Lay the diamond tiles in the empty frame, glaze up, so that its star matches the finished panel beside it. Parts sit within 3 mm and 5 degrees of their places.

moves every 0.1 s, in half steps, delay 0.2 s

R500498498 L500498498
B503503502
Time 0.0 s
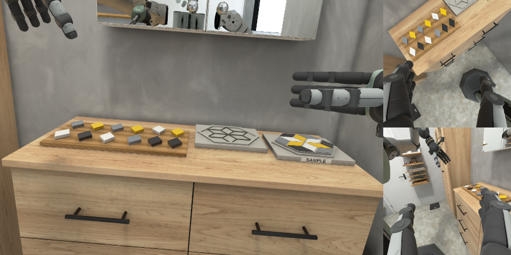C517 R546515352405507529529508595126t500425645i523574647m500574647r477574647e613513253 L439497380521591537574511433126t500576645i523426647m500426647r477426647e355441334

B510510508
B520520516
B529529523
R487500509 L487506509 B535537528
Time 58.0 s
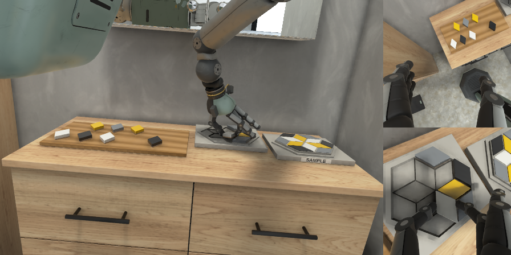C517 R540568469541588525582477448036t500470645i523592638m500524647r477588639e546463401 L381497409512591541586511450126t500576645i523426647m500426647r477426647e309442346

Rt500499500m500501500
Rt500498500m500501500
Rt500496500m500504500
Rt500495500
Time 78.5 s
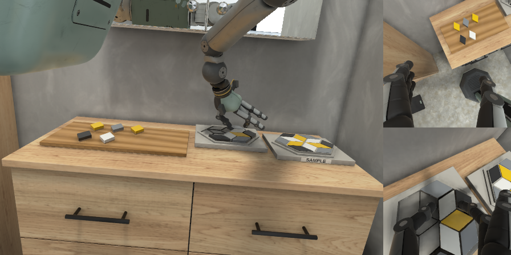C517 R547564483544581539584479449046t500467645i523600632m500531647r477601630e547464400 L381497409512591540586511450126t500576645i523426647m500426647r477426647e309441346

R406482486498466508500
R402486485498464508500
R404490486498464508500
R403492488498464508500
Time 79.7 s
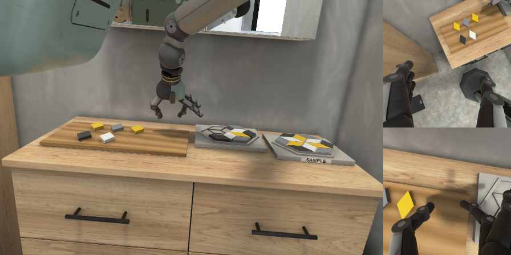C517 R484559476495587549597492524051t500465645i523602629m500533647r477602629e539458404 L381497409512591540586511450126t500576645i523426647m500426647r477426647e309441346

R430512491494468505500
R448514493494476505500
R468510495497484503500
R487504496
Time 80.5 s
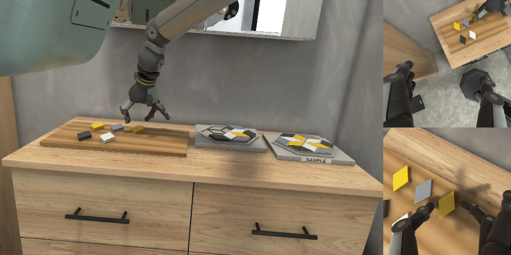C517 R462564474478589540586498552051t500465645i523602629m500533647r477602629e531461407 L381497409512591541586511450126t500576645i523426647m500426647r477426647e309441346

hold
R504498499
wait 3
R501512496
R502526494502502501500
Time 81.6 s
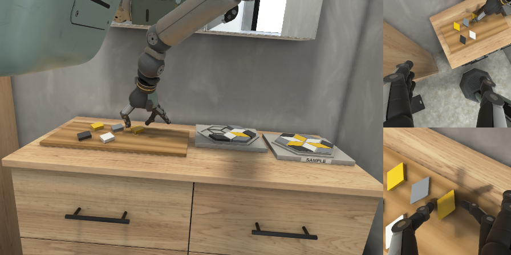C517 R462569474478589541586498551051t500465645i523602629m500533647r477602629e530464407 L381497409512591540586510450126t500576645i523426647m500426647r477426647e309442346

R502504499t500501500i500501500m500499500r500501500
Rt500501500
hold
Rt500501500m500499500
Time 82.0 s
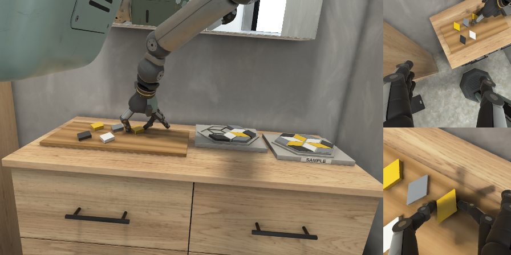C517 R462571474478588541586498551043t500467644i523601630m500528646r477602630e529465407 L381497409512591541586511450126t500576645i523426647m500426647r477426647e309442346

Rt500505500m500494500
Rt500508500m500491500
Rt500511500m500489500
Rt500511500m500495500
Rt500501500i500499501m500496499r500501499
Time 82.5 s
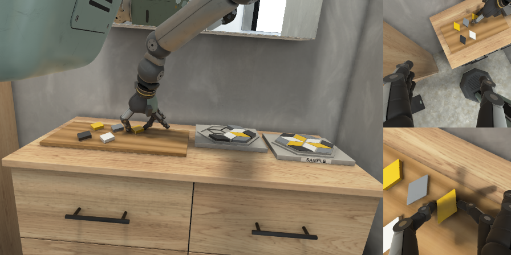C517 R462571474477588541586498551037t500470645i523603629m500525647r477601631e529465407 L381497409512591541586510450126t500576645i523426647m500426647r477426647e309442346

Rt500504499i500496504m500491497r500499501
Rt500506498i500494505m500485495r500495504
R503502497i500494505r500493506
R503486497t500510498i500494505m500486496r500493506
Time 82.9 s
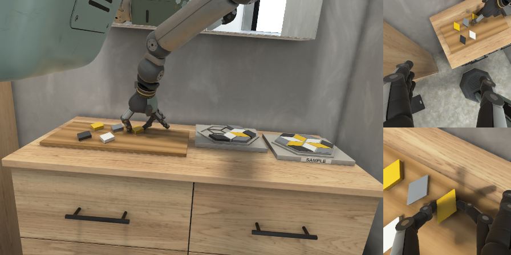C517 R462571474477588541586498551035t500471645i523600631m500524647r477599632e529465407 L381497409512591541586511450126t500576645i523426647m500426647r477426647e309442346

R509468498t500510497i500494505r500494505
R529460502502502499500t500509498i500493505m500488497r500494504
R553466505503502497500t500506498m500492498r500497502
R580470512506500495500t500504499i500499501m500493498r500500499
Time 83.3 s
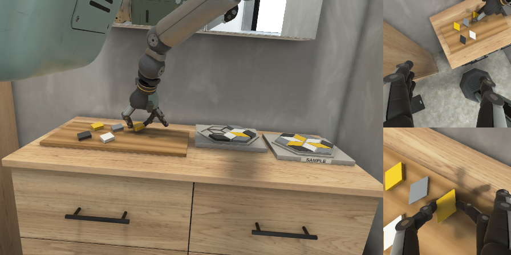C517 R463567474478588541586498551035t500471645i523594636m500524647r477592638e530463407 L381497410512591540586510450126t500576645i523426647m500426647r477426647e309442346

R598474515506500495500i500499500r500500499
R606480515506502495500
R606484515507502496500i500501499r500497501
R604488515507502496500i500498501r500498501
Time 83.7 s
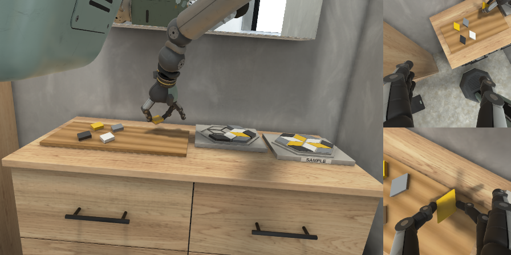C517 R484561478482587545587492549035t500471645i523589639m500524647r477589639e545457401 L381497409512591541586511450126t500576645i523426647m500426647r477426647e309442346

R606492517506502495500
R606494517506502493500
R606496515508502494500
R604498515507502496500
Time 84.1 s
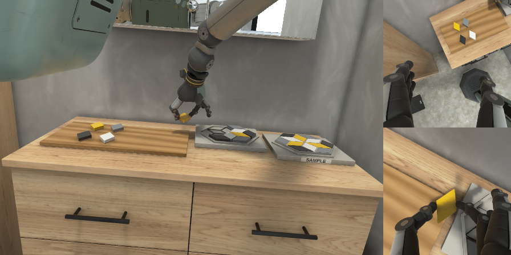C517 R508559482486586550587486548035t500471645i523588640m500524647r477588640e556456395 L381497409512591541586510450126t500576645i523426647m500426647r477426647e309442346

R604502517506502495500e527500479
R598504515506502493500
R588506514508502494500
R570512509506502495500e506504495
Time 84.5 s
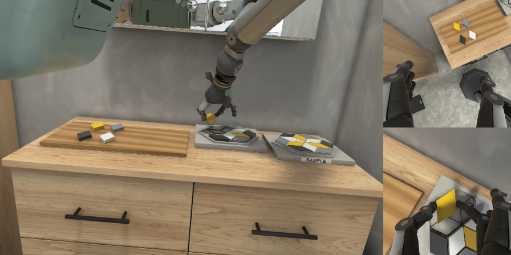C517 R530560486490583554587480546035t500471645i523588640m500524647r477588640e564456389 L382497409512591541586511450126t500576645i523426647m500426647r477426647e309441346

R548510506505500497500e497500503
R524510503e494502505
R507516498e494514507
R499510498e494510505
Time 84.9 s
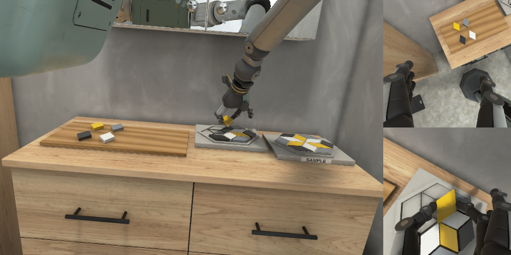C517 R542563488492582557586477545035t500471645i523588640m500524647r477588640e565456388 L381497409512591540586511450126t500576645i523426647m500426647r477426647e309441346

hold
hold
hold
hold
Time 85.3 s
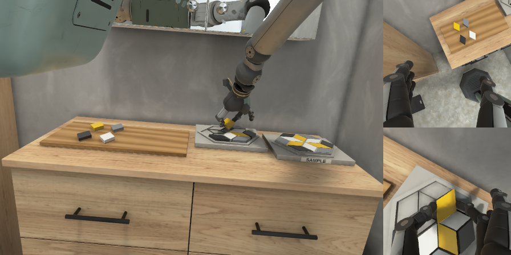C517 R542564488492582557586477545035t500471645i523588640m500524647r477588640e565458388 L381497409512591541586511450126t500576645i523426647m500426647r477426647e309441346

hold
R499498498
R497498497
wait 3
R499502502
R500506506499502502500
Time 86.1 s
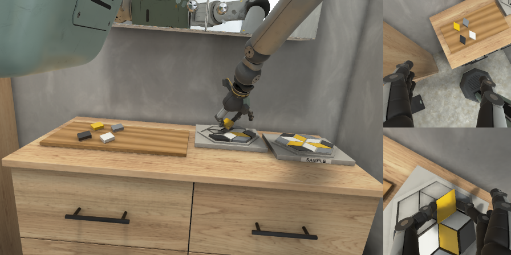C517 R542564488492582557586477545035t500471645i523588640m500524647r477588640e565458389 L381497409512591540586511450126t500576645i523426647m500426647r477426647e309441346

R500512506
R501514504
R502514501
R501510498
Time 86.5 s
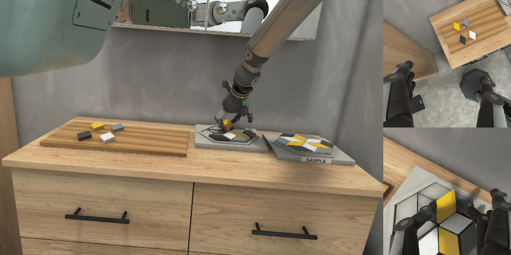C517 R542567489492582557587478544035t500471645i523588640m500524647r477588640e563460390 L381497409512591540586511450126t500576645i523426647m500426647r477426647e309441346

R498504491
R500500487
hold
hold
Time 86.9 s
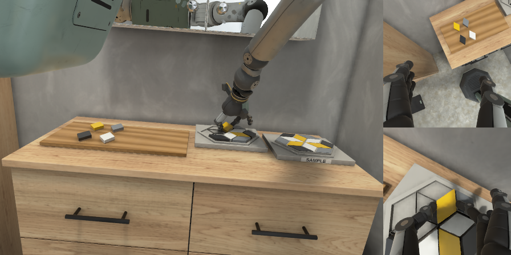C517 R541569488492582557587478544036t500471645i523588640m500524647r477588640e563461390 L381497409512591540586511450126t500576645i523426647m500426647r477426647e309441346

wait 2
Rt500504499m500495499
Rt500501500m500498500
Rt500499500m500501500
hold
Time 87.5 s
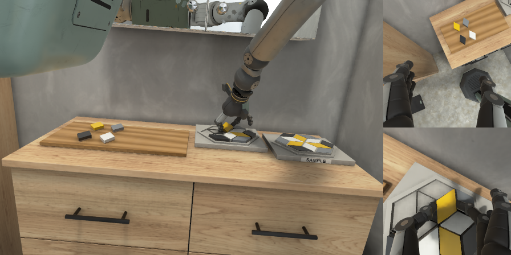C517 R542569488492582557587478544036t500471645i523588640m500525647r477588640e563461390 L381497409512591541586511450126t500576645i523426647m500426647r477426647e309441346

Rt500498500m500501500
hold
Rt500496500m500503500
Rt500495500
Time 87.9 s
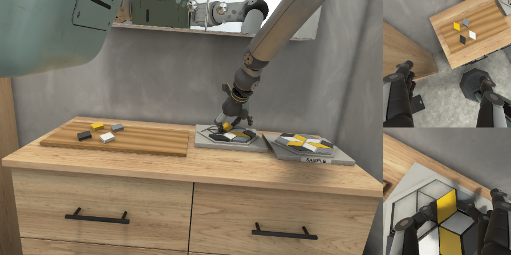C517 R542569488492582557587478544038t500470645i523588640m500527647r477588640e563461390 L381497409512591540586511450126t500576645i523426647m500426647r477426647e309441346

Rt500494500
Rt500494500
R499496498
R499484498
R496472499t500495501i500501499m500502500r500501499
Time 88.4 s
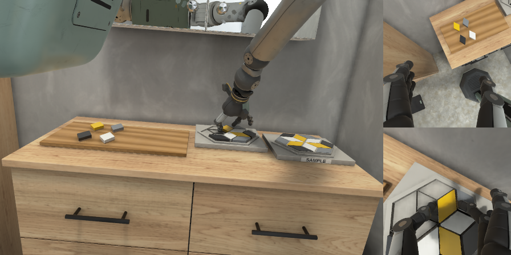C517 R542569488492582557587478544045t500467645i523588640m500529647r477588640e564460390 L381497409512591541586511450126t500576645i523426647m500426647r477426647e309441346

R474468496500500500500t500497500i500508495m500505499r500508495
R444472492498498501500t500500501i500511492r500511493
R417478490495498503500t500502500i500511492m500503500r500511492
R403480490495498503500t500502500i500508494r500508494
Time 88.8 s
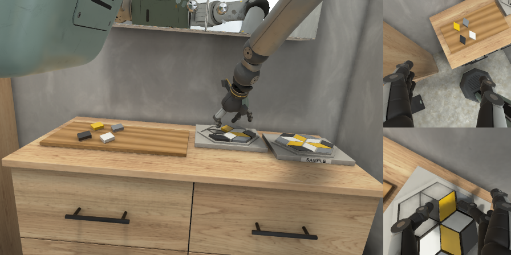C517 R538564487492582556587478544052t500462645i523592638m500532647r477591637e563457390 L382497409512591540586511450126t500576645i523426647m500426647r477426647e309441346

R395484487495496503500i500505496r500505496
R398488486497496503500
R396490485497498503500i500501499
R396492485495498503500i500501499r500501499
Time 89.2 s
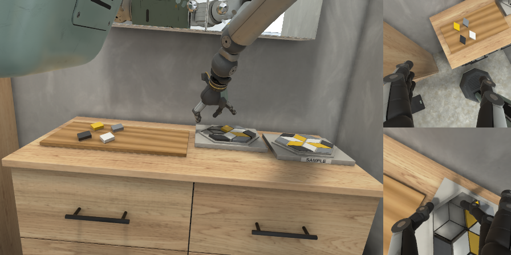C517 R516560485489584553586482547052t500464645i523601630m500534647r477602630e556454395 L381497409512591540586511450126t500576645i523426647m500426647r477426647e309441346

R395492487495496503500
R397494488495496503500
R398496486494498505500e437502529
R398498486494498505500e431500527
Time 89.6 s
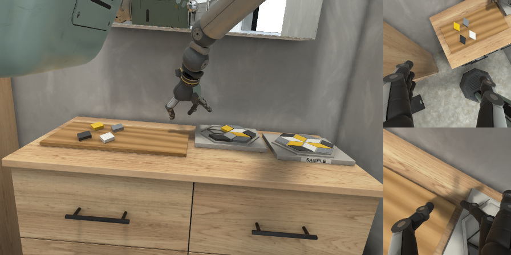C517 R493559483486585550586485549052t500464645i523602629m500534647r477603629e545454401 L381497409512591540586511450126t500576645i523426647m500426647r477426647e309441346

R398498486495496503500e430506525
R398498486497496503500
R397500488497498503500
R398504486495498503500
